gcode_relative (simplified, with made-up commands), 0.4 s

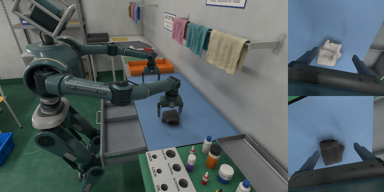R 609 -201 885, 1 8 -100, -100 9 0, 110. L 609 222 891, 1 7 -100, -100 9 -1, 110. Base. Camera 305 -917 1472, 18 84 -52, 98 -21 0

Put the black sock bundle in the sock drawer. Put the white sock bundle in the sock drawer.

T1 G91 G1 X19.2 Y32.4 Z-13.6 A10.7 B-0.9 C-10.6 S110.0
T2 G91 G1 X15.5 Y32.6 Z-15.4 A11.0 B-1.0 C-10.6 S109.9
